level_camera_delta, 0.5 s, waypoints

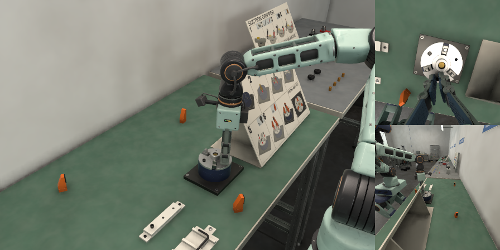R 110 639 825, -1 100 0, 16 0 99, 8. Base. Camera 1573, 0 54 84, 100 0 0

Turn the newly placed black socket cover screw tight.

R502501499499633499492 B500500500
